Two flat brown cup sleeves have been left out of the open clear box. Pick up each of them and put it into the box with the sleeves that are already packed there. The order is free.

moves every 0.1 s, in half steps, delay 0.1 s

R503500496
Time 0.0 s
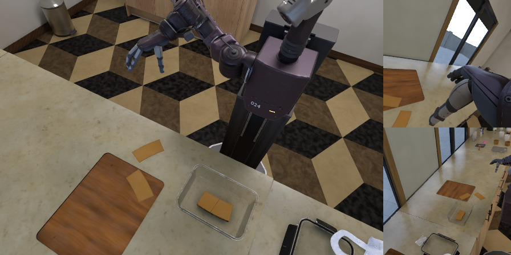C556 R473625386482591463408471475081t513490603i518589604m503590605r489590602l476588586e502616472

Rm500499500
Ri498500500m500484499r500491501l500498501
Ri496500500m500463488r500464495l502480506
Ri496500500m501452468r502446473l505455497
Ri497500500m502463463r502455456l506447474
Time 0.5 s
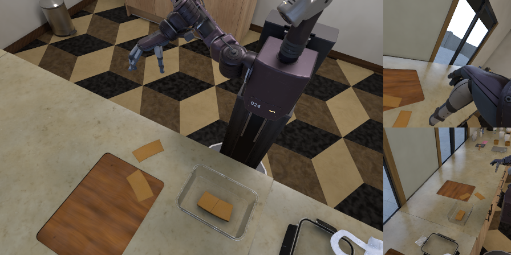C556 R473625386482591463408471475074t513490603i515589604m503564600r489568602l477577590e502616472

Rm502482471l504465460
Rm501495487
Rm500498494l500501485
Rm500500496r500500498l500501496
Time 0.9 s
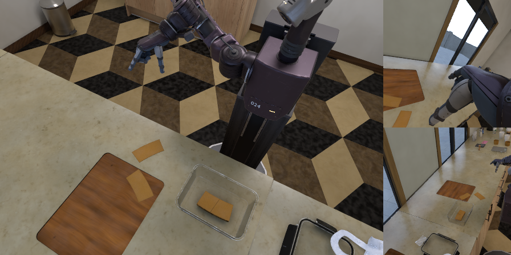C556 R473625386482591463408471475060t513490603i513589604m505536566r491533560l482532553e502616472

R503500496500500498500r500500496l500500498
R506502489495498493500
R514506476484496482500r500500498
R526510461474496468500r500500499e490508497
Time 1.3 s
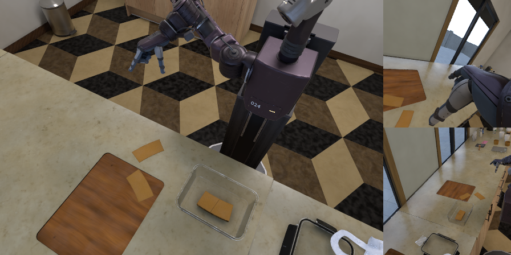C556 R473625385485591460407474475061t513489603i513589604m505537563r491533556l482533550e502616472

R538510449466494453500e488508496
R549506440459494435500e482512487
R558498432451496418500e476520486
R563482426446500401500e470522482
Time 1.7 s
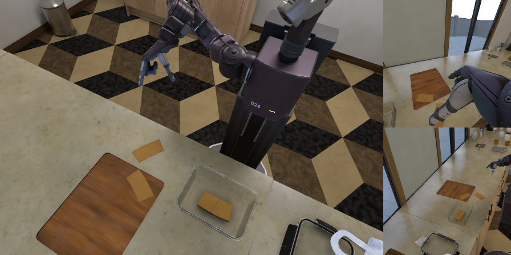C556 R483626374519577439403504474061t513489603i513589604m505537563r491533556l482533550e499618470

R565464427444504385500e469524479
R561446430446506369500e467524475
R546428434451508351500
R523412441457510334500
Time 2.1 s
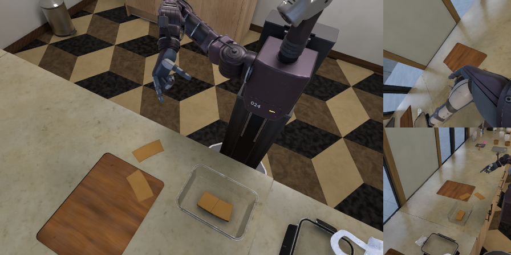C556 R496616359557512419433565464061t513489603i513589604m505537563r491533556l482533550e492623466

R494408445465510319500
R461416448477508311500e461528460
R429434447486506302500e460530456
R407462446495504299500e464522454
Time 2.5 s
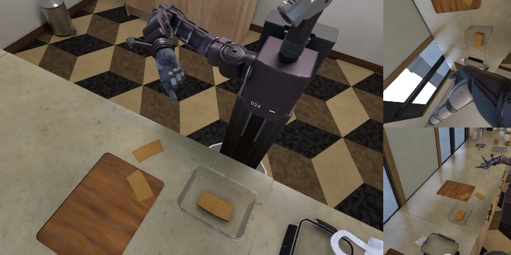C556 R491596348512440421537577448061t513489603i513589604m505537562r491533556l482533550e484627458

R393496442499502298500
R392532438503502298500
R400566435508504303500
R418592438511508310500
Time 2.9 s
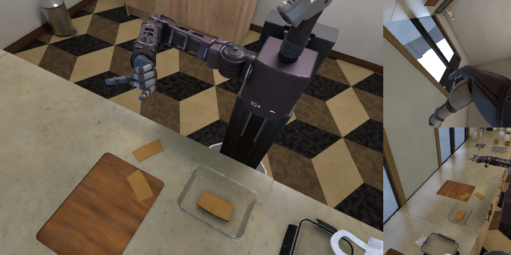C556 R467599337442481421581476446061t513489603i513589604m505537562r491533556l482533550e477631448

R438610443512514318500
R458624452514520330500
R479626461518524345500
R498624469520528359500
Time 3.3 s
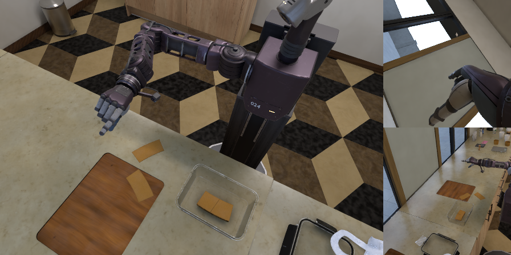C556 R455625326461558429500423437061t513489603i513589604m505537562r491533556l482533550e472632438

R511614479524532376500
R520598489525534397500
R527582496524530415500
R528568500524528431500
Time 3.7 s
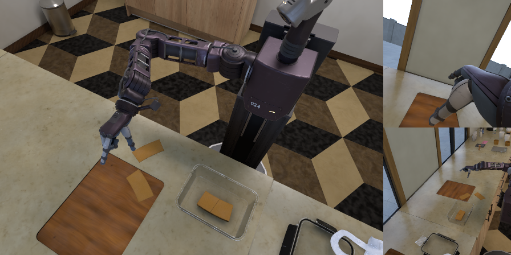C556 R459648323509582444433464436061t513489603i513589604m505537562r491533556l482533550e469634430

R524552503520522446500
R520534505515516464500
R514520504511510479500
R508508501505506491500
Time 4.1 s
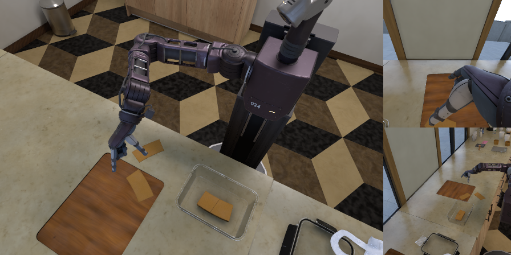C556 R464658324531582452417498444061t513489603i513589604m505537562r491533556l482533550e468635425

hold
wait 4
R504498499
hold
hold
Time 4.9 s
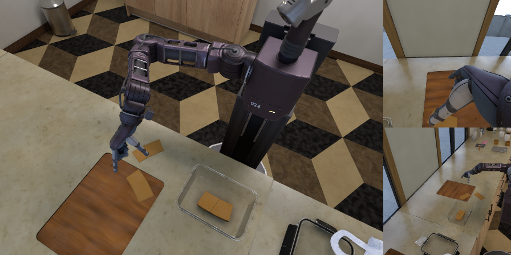C556 R464658324532582452416501446061t513489603i513589604m505537562r491533556l482533550e468636424

hold
R502522500494500501500t500507501i499493501
R502546500488500502500t500511498i499489497
R502574502482500501500t500510497i500492498
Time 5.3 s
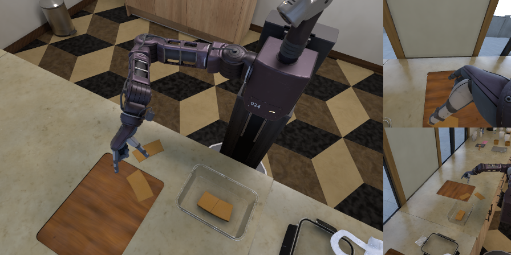C556 R464661324532581450416499446055t513493604i513585605m505537562r491533556l482533550e468636425

R504588503482500501500i500494494
R506602503t500504497i500498499
R504608501498498500500t500506501i500494500m500500499r500501499l501500499
R502602498508498499500t500502497i500499498m500500499r500501500l501500500
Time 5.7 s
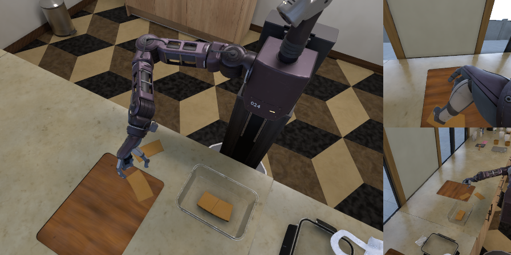C556 R465680324531576443416493446042t513502600i512576601m505537562r491533556l482533550e469640429

R502592498516500500500t500503499i500497499
R502570498518500501500t500506499i500494499m500500498r500500498l500500498
R502550498514500500500t500498498i500502499m500500501r500499500l499500500
R502526498508500499500l500500501
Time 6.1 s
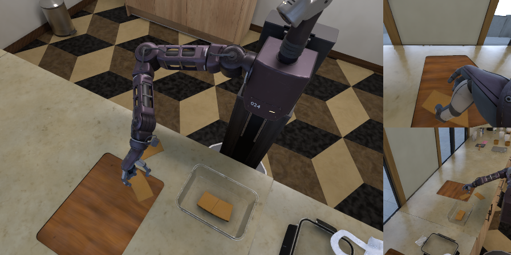C556 R465698324532581451417499445034t513507600i513571600m505537561r492534555l482533549e469645424

R502508500r500500501l500500501
hold
hold
hold
R500512502
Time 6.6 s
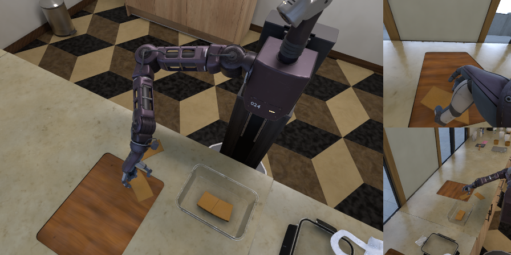C556 R465700324532582452417501445041t513503597i513576599m505537563r492534555l482533550e469646423

R495526505
R495536505
R497538504
R500534502
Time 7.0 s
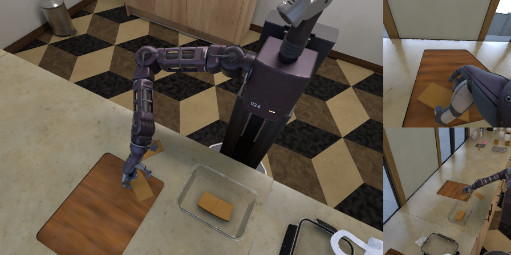C556 R464705325532582452417501445041t513503597i513576599m505537563r492534555l482533550e469648423

R502524500e499502492
R502516500e499500494
R502508500
R502506500
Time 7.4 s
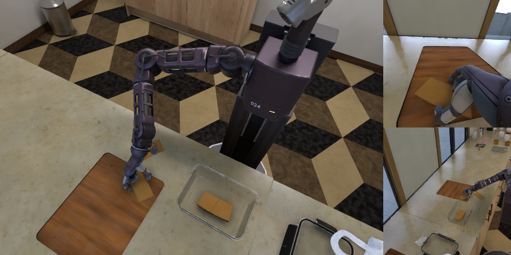C556 R463710325532582452417501445041t513503597i513576599m505537563r492534555l482533550e469649421

hold
hold
R502502500t500503498i500497497
R502502500502502500500t500504500i500497500
R502502500t500507500i500493500m500500498r500500498l500500499
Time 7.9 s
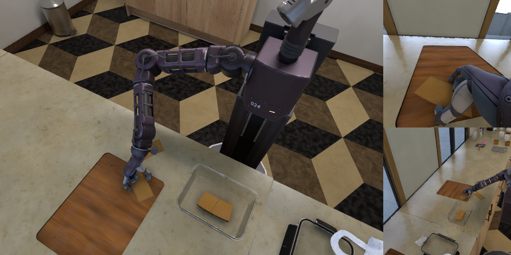C556 R463711325532582452417501445039t513504597i513574597m505537563r492534555l482533550e469650421

R502500498500500500500t500510499i500490499m500500497l501500498
R504498499t500509499i500490499r500500497
R502492498m500500497l501501498
R502482500m500500497r500500498l501500498
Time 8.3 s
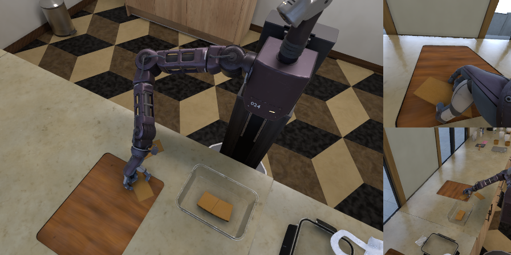C556 R463711325532582453416501445033t513508596i513571597m505537560r492534553l482533548e469650421

R502472500r500500498
R504460501m500500497r500500498l500500498
R502454500r500500498l500500498
R502468500
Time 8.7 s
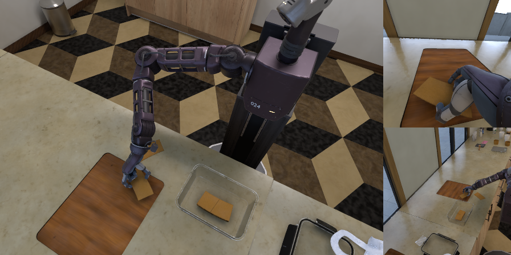C556 R463704325532582452416501445033t513508597i513571597m505537556r492533551l482533546e469648422

Rt500508499m500500498r500500498l500500498
R502498498
hold
Rm500501498r500501499l500501499
R506490499498498500500
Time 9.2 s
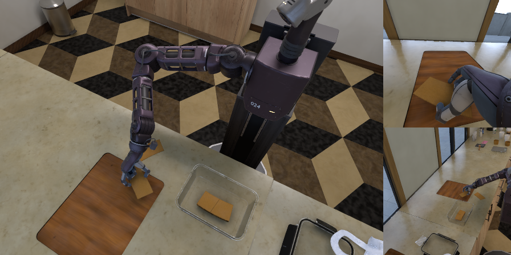C556 R463702325532582453416501445033t513508596i512571598m505537554r492533549l482533544e469646423

R510474499492498499500
R519460497484494500500
R527452496476492499500r500501499l500501499
R542448492470488498500
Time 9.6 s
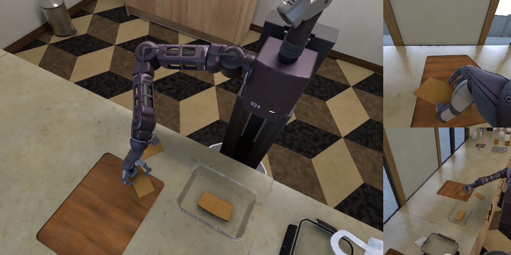C556 R466696324534578447418497443033t513508596i512571598m505538553r492534548l482534543e469645425

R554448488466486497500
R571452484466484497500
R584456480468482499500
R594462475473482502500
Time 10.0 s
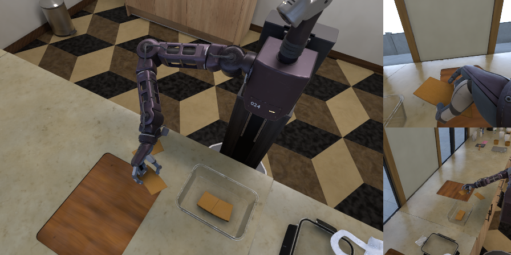C556 R478685321541564434424484437033t513508596i512571598m505538553r492535547l482535542e470645429

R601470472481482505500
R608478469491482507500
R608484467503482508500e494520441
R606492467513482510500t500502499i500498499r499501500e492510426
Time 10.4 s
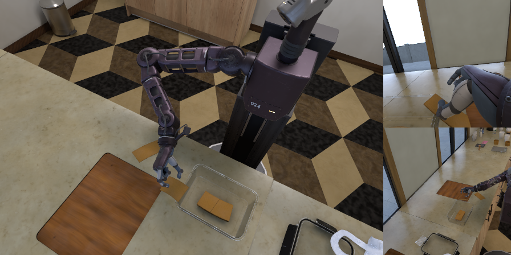C556 R499679316547558434433474430024t513515596i513564597m505538553r492535547l482535542e470651424

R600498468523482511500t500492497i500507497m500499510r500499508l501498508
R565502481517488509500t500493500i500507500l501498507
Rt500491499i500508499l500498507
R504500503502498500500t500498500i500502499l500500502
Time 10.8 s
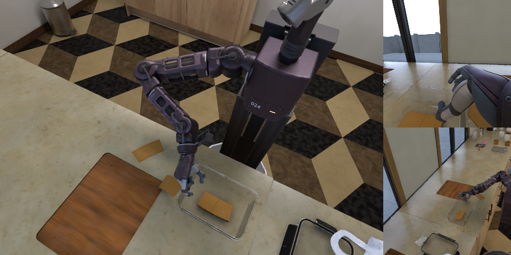C556 R515679311549568445442479421031t513510594i513569595m505536561r492534554l482533549e469653409

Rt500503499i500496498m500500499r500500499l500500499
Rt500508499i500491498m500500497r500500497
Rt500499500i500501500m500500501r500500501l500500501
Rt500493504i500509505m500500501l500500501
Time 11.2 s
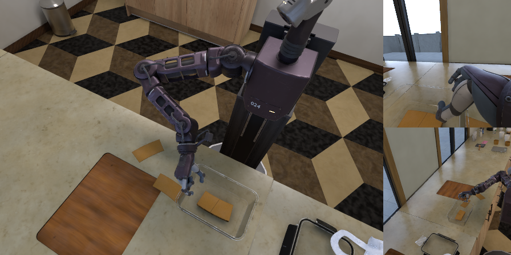C556 R515679311550568446442479421026t513512594i513565593m505537560r492534553l482533549e469653409

R502494500m500500502r500500502
R502492500t500494503
Rt500497501
hold
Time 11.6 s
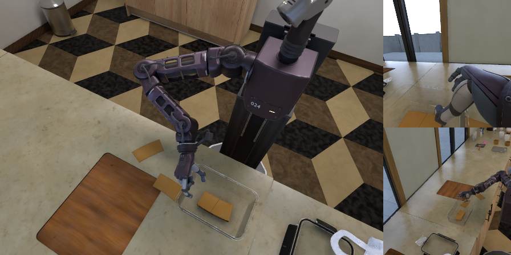C556 R515678311550568446442479421040t513504598i513576599m505537562r492534555l482533550e469652409

hold
R482498510502500500500
R461498521504500501500
R439504532508498501500
R428514536512498500500
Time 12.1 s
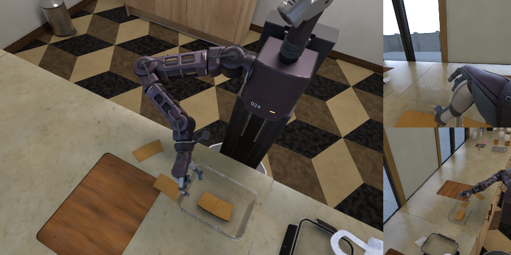C556 R511678313549569447442480421041t513503598i513576599m505537562r492534555l482533550e468650413

R426538536516498500500
R435562531520500503500
R450578523524500503500
R468580514526498504500
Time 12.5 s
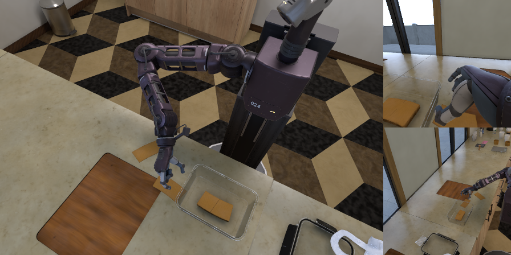C556 R496686321550574455443488418041t513503598i513576599m505537562r492534555l482533550e469644423

R483568506521498505500
R493548503516500504500
R498528502510500503500
hold
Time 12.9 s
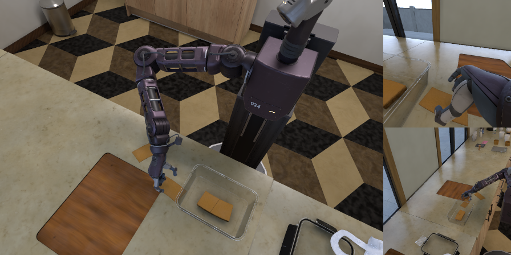C556 R491700323548581467444499417041t513503598i513576599m505537562r492534555l482533550e468646420

R502498500502500500500
hold
hold
hold
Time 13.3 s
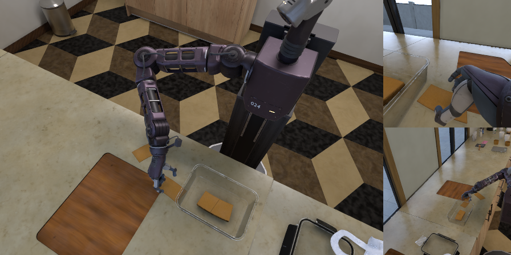C556 R491701323548582469444501417041t513503598i513576599m505537562r492534555l482533550e468646419

R502512498
R502524498
R502534498
R502534498e501510494
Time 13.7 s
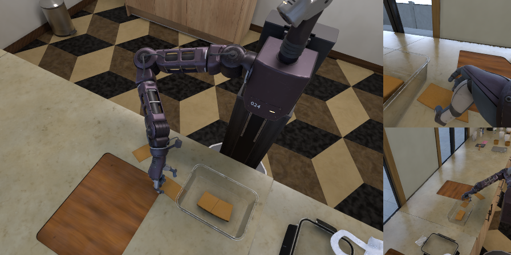C556 R491703323548582469444501417041t513503598i513576599m505537562r492534555l482533550e468647419

R502528500e501508494
R502522500e501506496
R502514500
R502508500
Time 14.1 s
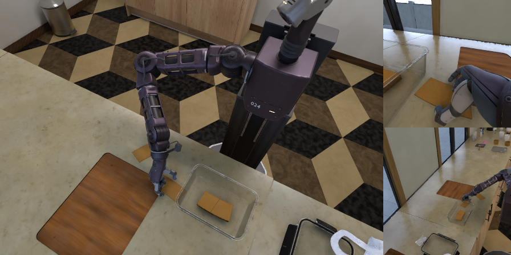C556 R491709323548582469444501417041t513503598i513576599m505537562r492534555l482533550e469649417

R502506500
R502506500500500500500t499500500i499500500
R502504498
hold
hold
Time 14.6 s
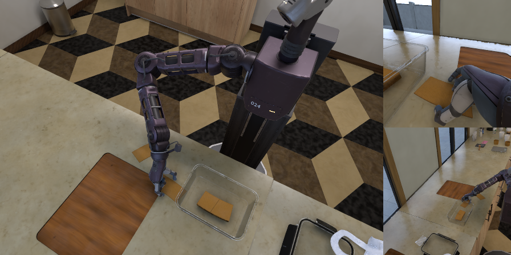C556 R491710323548582468445500417041t513503598i513576598m505537562r492534555l482533550e469650417

Rt499502499i499499500
R502506500t500505500i500494500m500500499
Rt500509500i500490500m500500497r500500497l500500498
Rt500511500i500488499l501500498
Rm500500497
Rm500500497r500500498l501501498
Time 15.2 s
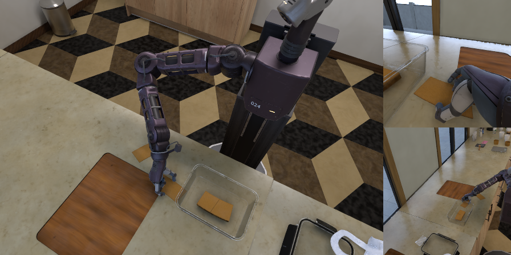C556 R491710323548582468445500417032t514509597i514571598m505537560r492534553l482533548e469650417

R502504500r500500498l500500498
R502500500t499506499m500500497r500500498
R498496502r500500498l500500498
R489494505
R482490510m500500498r499500498l500501498
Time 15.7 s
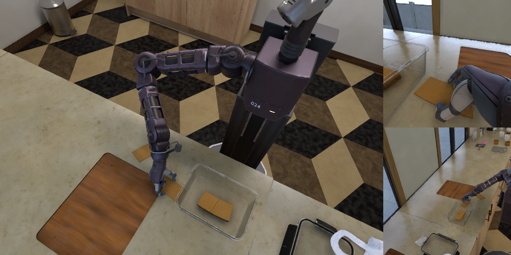C556 R491710323548582469445500417032t513509597i513571598m505537556r492534550l482533546e469650417

R480482513
R482470512
R487458508t500507499m500501498r500501499l500501499
R493460505
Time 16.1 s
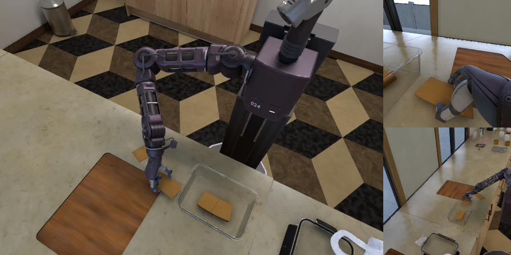C556 R486706325548582468444500417033t513508597i513571598m505537554r491534549l482534544e468646420

hold
hold
R502500498i501492498r500501499l500500499
hold
R502496500
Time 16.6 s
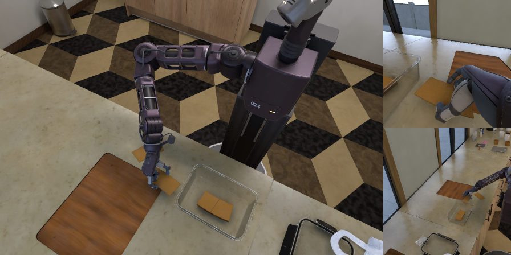C556 R485701326548582469444501417033t513508597i513571598m505538553r492535548l482535543e468644422

R500478502
R496458501
R498436502
R504420501498500500500
